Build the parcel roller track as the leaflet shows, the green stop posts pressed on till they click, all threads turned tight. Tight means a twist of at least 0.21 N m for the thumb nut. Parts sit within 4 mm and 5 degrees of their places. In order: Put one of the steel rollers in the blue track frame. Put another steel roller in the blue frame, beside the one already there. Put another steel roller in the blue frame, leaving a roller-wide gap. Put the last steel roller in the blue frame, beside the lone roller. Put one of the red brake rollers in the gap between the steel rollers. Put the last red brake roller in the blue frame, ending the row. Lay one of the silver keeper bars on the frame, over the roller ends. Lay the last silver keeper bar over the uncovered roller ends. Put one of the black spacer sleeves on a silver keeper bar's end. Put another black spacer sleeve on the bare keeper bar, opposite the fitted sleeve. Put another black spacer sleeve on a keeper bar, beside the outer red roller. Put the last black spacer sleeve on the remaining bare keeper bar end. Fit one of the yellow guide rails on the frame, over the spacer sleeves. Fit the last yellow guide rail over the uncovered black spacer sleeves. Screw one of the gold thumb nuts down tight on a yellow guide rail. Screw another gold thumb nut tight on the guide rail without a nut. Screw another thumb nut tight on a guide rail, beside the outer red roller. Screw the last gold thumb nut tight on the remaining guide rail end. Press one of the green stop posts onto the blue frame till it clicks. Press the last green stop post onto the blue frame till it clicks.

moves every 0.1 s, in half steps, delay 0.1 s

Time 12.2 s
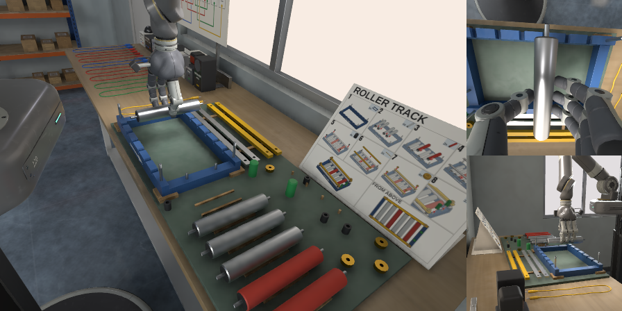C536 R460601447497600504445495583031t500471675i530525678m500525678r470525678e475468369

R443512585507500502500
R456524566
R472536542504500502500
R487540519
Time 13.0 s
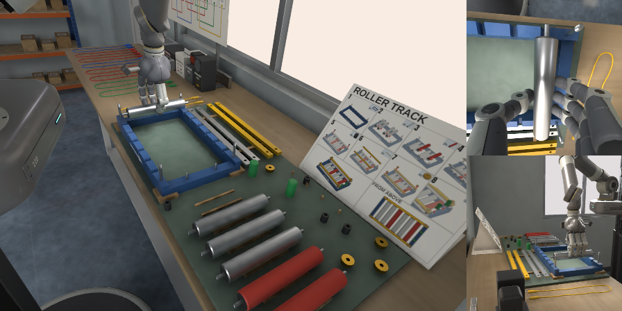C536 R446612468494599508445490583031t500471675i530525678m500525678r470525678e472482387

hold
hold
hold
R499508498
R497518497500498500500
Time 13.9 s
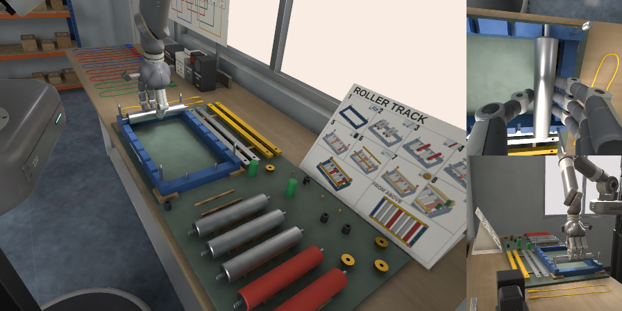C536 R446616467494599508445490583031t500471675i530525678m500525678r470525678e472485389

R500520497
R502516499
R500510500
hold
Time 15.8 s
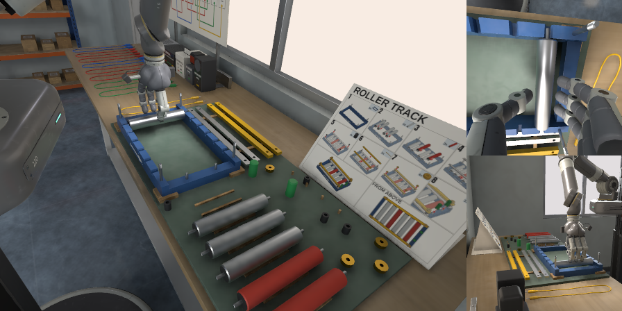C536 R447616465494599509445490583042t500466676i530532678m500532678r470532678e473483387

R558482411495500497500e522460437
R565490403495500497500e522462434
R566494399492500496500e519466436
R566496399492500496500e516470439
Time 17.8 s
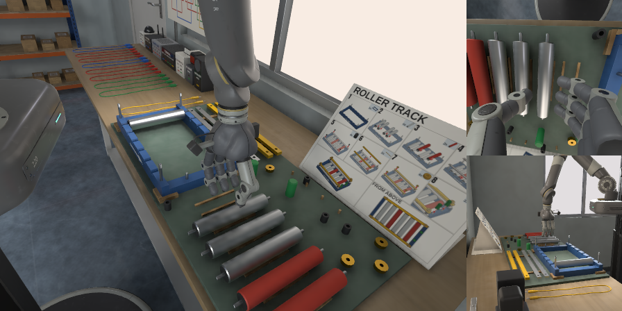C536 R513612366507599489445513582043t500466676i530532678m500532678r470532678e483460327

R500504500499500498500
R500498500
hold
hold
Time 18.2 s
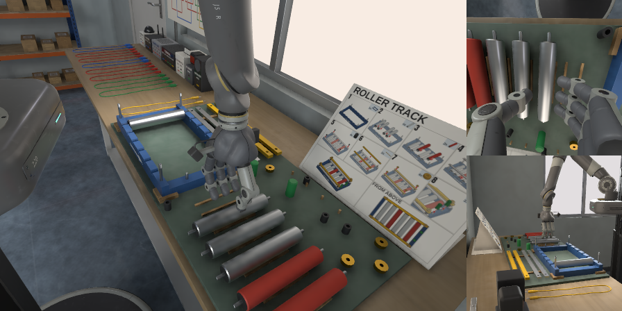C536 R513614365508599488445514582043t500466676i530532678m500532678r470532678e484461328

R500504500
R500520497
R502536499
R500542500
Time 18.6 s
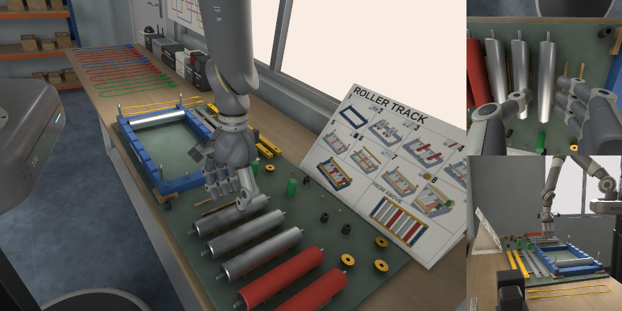C536 R513616365508599488445514582043t500466676i530532678m500532678r470532678e485463329

R498540501
R500532500
R500522500
R500512500e507510499
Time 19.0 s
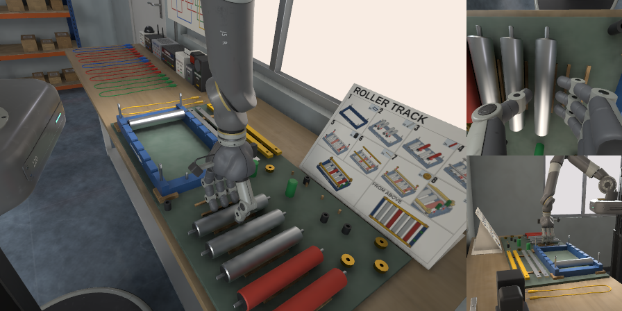C536 R513625365507599488445514582043t500466676i530532678m500532678r470532678e489468332

hold
hold
hold
R500502500t500504500i500496500m500496500r500496500
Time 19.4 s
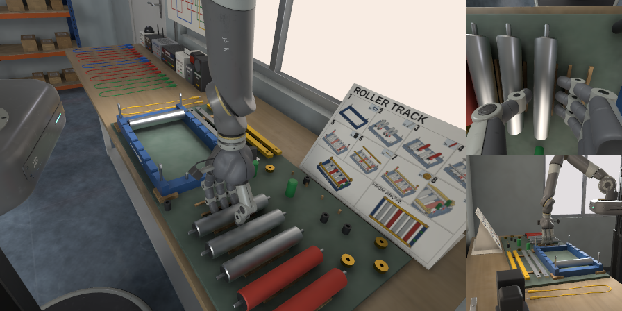C536 R513626365508599488445514582043t500466676i530532678m500532678r470532678e490470332

Rt500505500i500495500m500495500r500495500
Ri500495500
Rt500499500i500495500m500495500r500495500
Ri500495500m500495500r500495500
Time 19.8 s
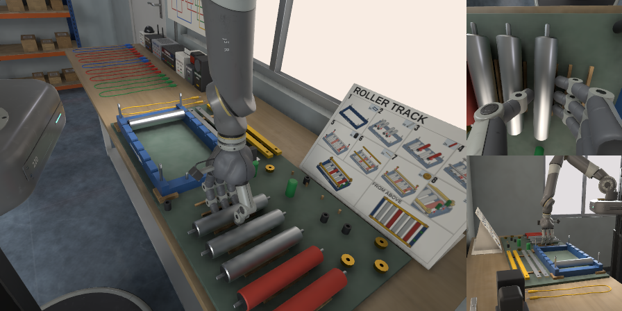C536 R513627365508599488445514582035t500469676i530527678m500527678r470527678e490470332

Rt500501500i500499500m500501500r500501500
Rt500511497i500498499m500498499r500498499
Rt500519495i500494498m500494498r500494498
Rt500524491i500489496m500488496r500488496
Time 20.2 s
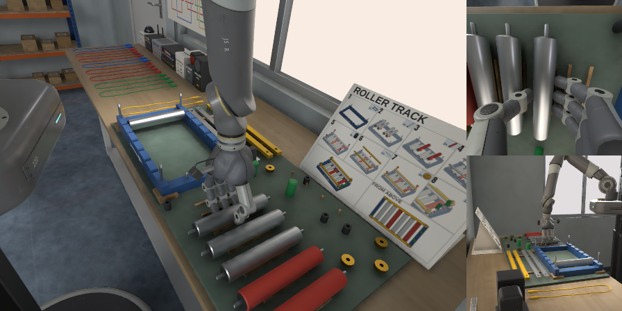C536 R513627365508599488445514582033t500470676i530526678m500526678r470526678e490470332

Rt500522492i500488496
R500498500t500522492i500487496m500487496r500487496
R500484500
R500466500
R500442500
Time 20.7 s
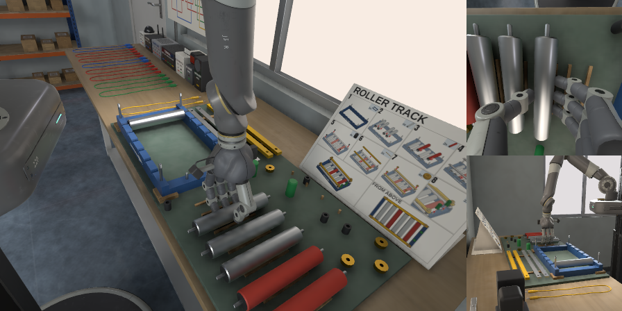C536 R513625365508599488445514582031t500471675i530526678m500526678r470526678e490469332

R498424501501500502500
R492424512503500503500
R484432524507500505500
R471446546509500508500
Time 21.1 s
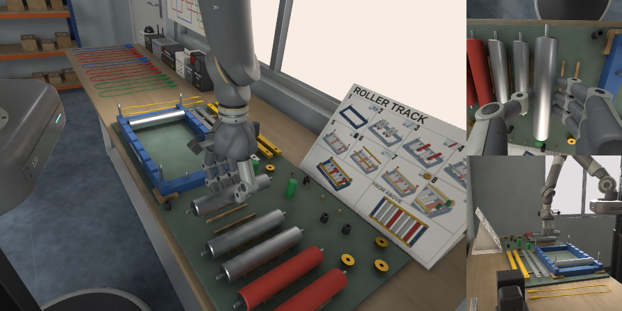C536 R512609367507599490445512583031t500471675i530526678m500526678r470526678e482460327

R458460565511502509500
R448476581513500510500e500500503
R439486591516500510500e509508508
R437494593516500510500e516514515
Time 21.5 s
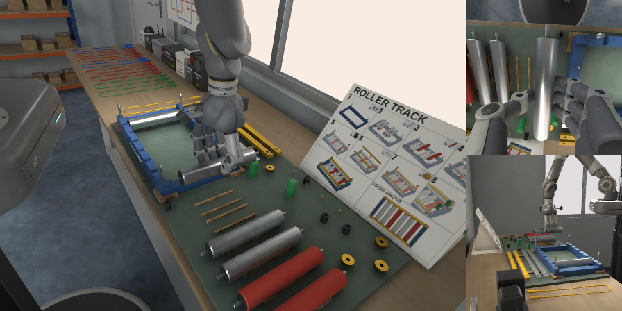C536 R502602383500600499445501583031t500471675i530526678m500526678r470526678e478456325

R437498596515500511500e518518521
R437498596515500511500
R437498596518500511500
R437496596518500511500
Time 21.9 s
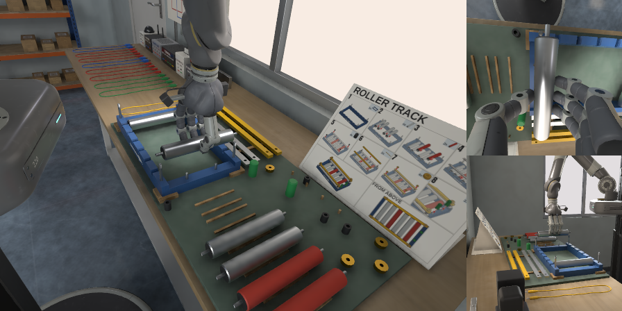C536 R488601404493599510445488583031t500471675i530526678m500526678r470526678e481459330

R438498594516500510500
R438498594516500510500
R437498593518500511500
R437498593518500511500
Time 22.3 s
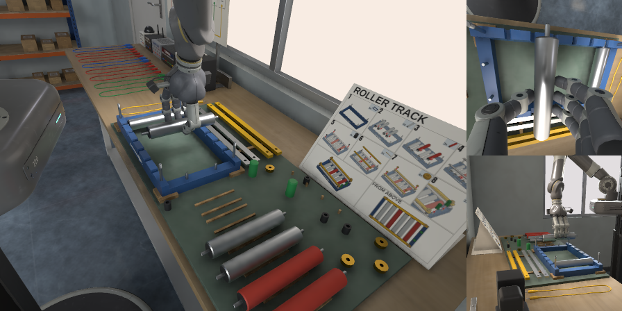C536 R474601426485596522447474581031t500471675i530526678m500526678r470526678e484464339

R438500594516500510500
R440506593516500510500
R442514586515500508500
R456526566512500505500
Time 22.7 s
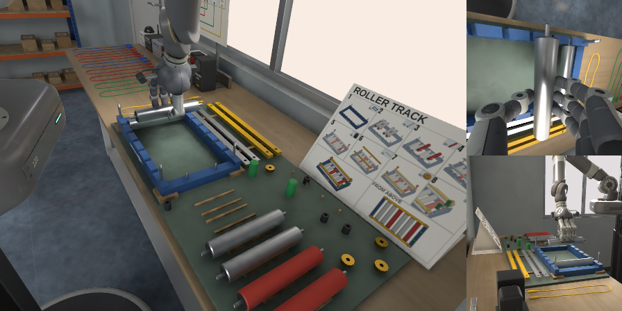C536 R460602446478592532449461577031t500471675i530526678m500526678r470526678e487470350

R472536545508500504500
R487540522
R498538504
R500522497
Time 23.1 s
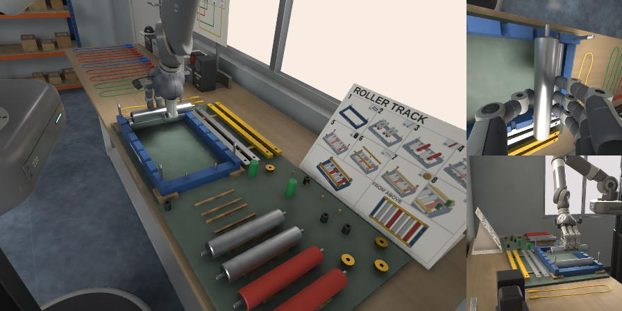C536 R454610455476590536450456575031t500471675i530526678m500526678r470526678e487477361

hold
hold
hold
hold
R502508499
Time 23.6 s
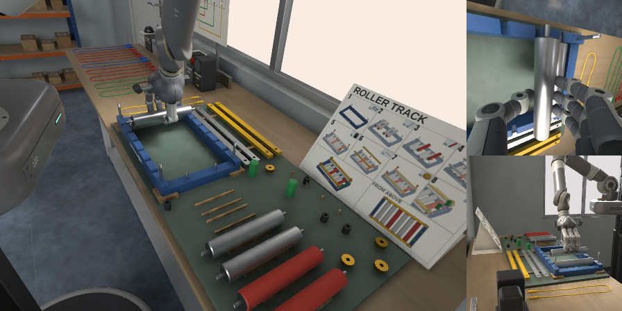C536 R454612455476590536450456575031t500471675i530526678m500526678r470526678e487478363

R499518498
R499526498
R500526500
R502526499
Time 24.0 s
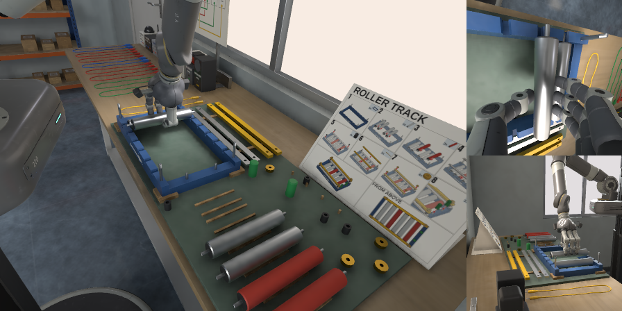C536 R454616455476590536450456575031t500471675i530526678m500526678r470526678e488480365

R502524499
R500520500
R500516500
R499508498
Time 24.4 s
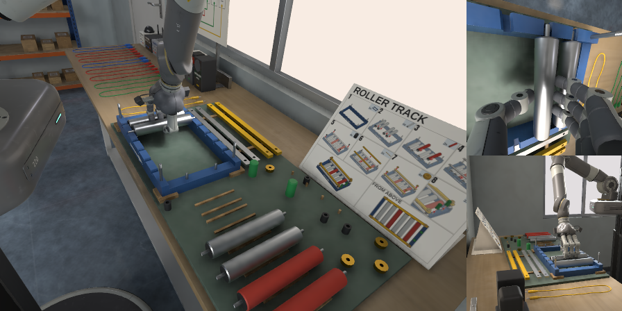C536 R454621455476590536450456575031t500471675i530526678m500526678r470526678e488484368

R499502498
hold
hold
Rt500511497i500493498m500494498r500494498
R500498500t500499500i500499500m500499500r500499500
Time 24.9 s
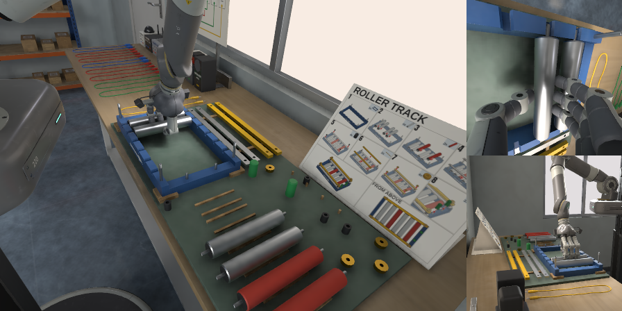C536 R454623455476590536450456575031t500471675i530526678m500526678r470526678e488484369

Rt500499500i500502500m500502500r500502500
Rt500498500i500503500m500503500r500503500
Rt500498500i500503500m500503500r500503500
hold
hold
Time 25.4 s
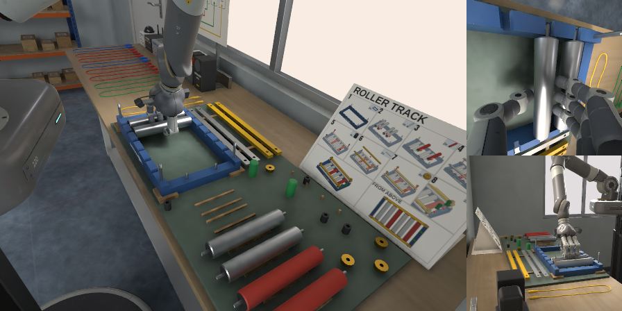C536 R454623455476590536450456575037t500468676i530528678m500528678r470528678e488484369

Ri500502500m500502500r500502500
Ri500502500
R500492497i500502500m500502500r500502500
R500478497t500499500i500502500
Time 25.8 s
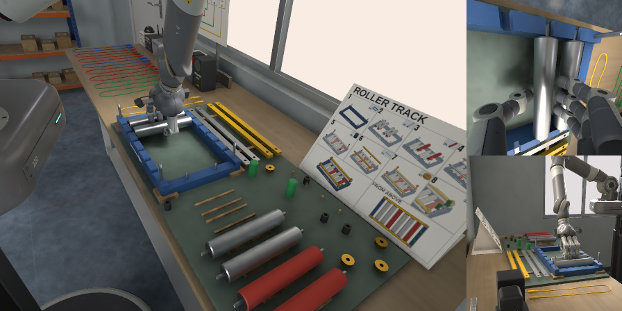C536 R454623455476590536450456575040t500467676i530530678m500530678r470530678e488484369

R508468488m500501500r500501500
R524470466r500501500e515482450
R540476442497500497500e519480436
R553482421492500494500
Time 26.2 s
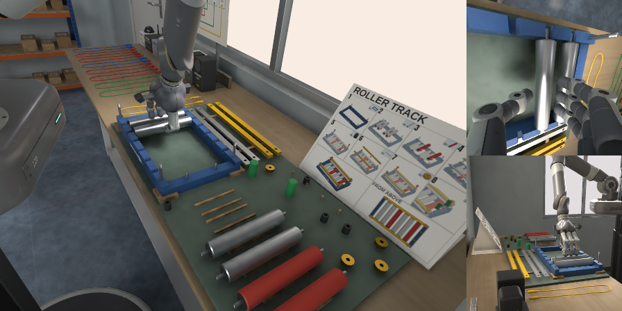C536 R457617451476590536450457575042t500466676i530532678m500531678r470532678e489480362

R559488408486500493500
R562492406485500492500
R566496405484500490500
R565496403482500489500
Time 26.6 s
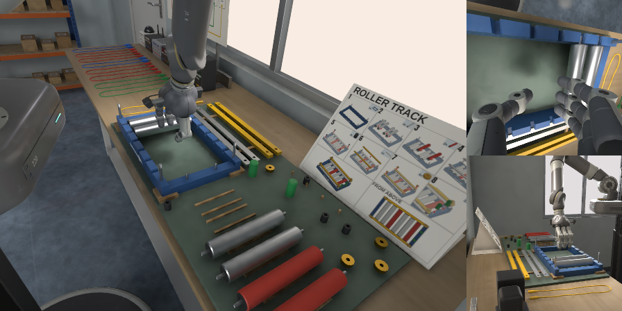C536 R469614432481594529448465578042t500466676i530532678m500532678r470532678e490474348

R565496403482500489500
R565496403482500491500
R565496403482500491500
R565496403482500489500
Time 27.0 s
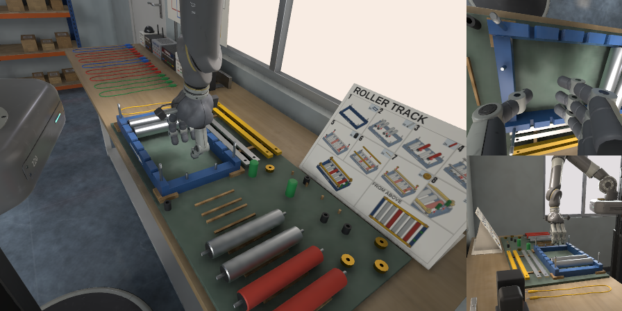C536 R484613410489598518446479582042t500466676i530532678m500532678r470532678e488467337

R563496404482498489500
R565496403482500489500
R566498402482500489500e486484478
R566496405482500489500e488488479
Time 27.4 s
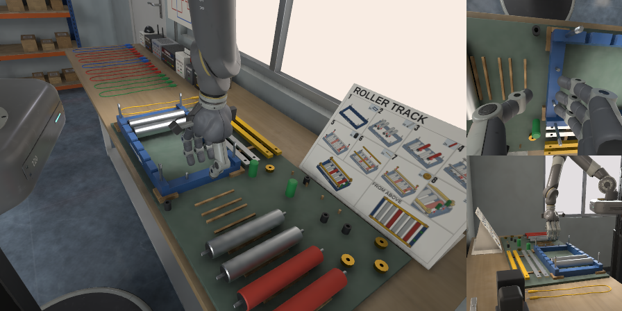C536 R498612388497600505445494583042t500466676i530532678m500532678r470532678e484462330

R566496405482500489500
R564498406482500489500
R560500410485500492500
R555502422489500493500
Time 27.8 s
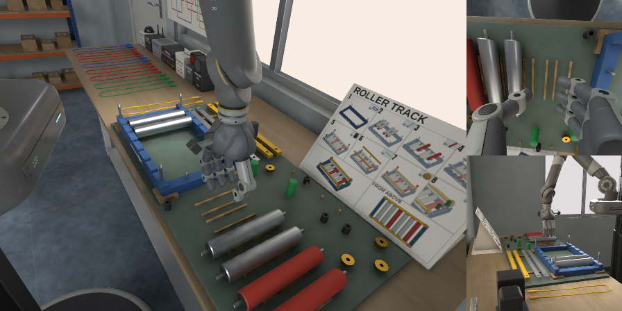C536 R513612366505600493444508583042t500466676i530532678m500532678r470532678e482460325

R540508442
R522516468
R510516487
R502508496
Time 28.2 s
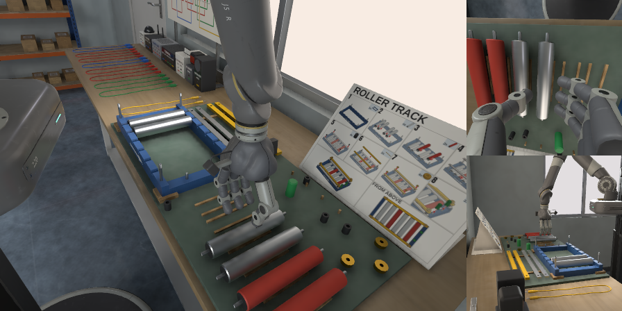C536 R521613353507599489445513582042t500466676i530532678m500532678r470532678e483461321

hold
hold
R500520500
R500540500499502498500
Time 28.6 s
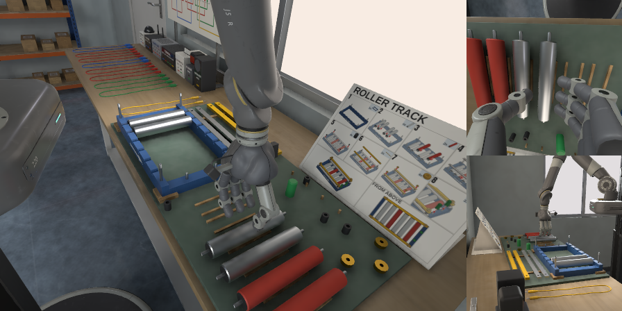C536 R522614352507599489445514582042t500466676i530532678m500532678r470532678e483461322

R500544500
R500540500
R500532500e519524507
R499524498
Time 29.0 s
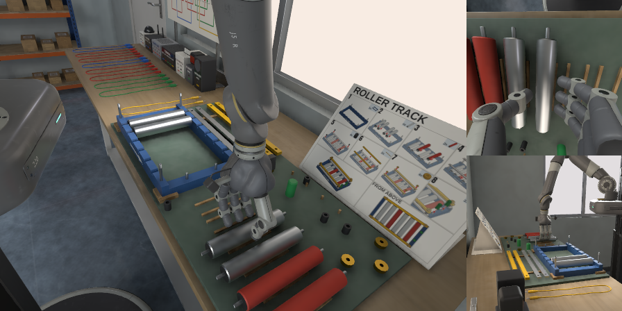C536 R522624352508599488445514583042t500466676i530532678m500532678r470532678e489467325

hold
R500502500
hold
R500500500
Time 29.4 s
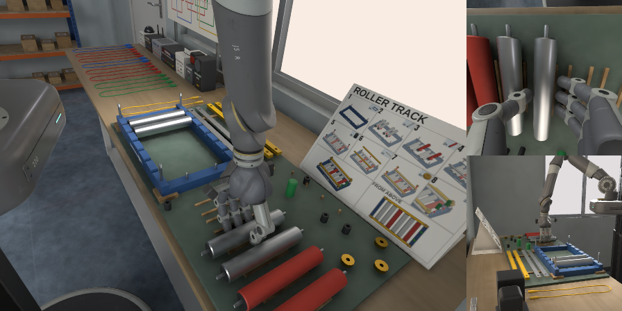C536 R522627352508599488446514583042t500466676i530532678m500532678r470532678e490469326

Rt500504500i500496500m500496500r500496500
R501500502t500505500i500495500m500495500r500495500
R503502503501498502500i500495500
R501502502t500499500i500495500m500495500r500495500
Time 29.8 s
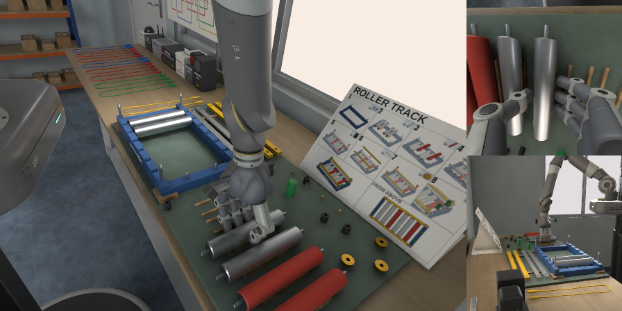C536 R522627352508599488446515583037t500468676i530529678m500529678r470529678e490469326

Rt500499500i500495500m500500501r500495500
Rt500501500i500499500m500500499r500501500
Rt500511497i500497499m500496499r500498499
Rt500520494i500493498m500491498r500494498
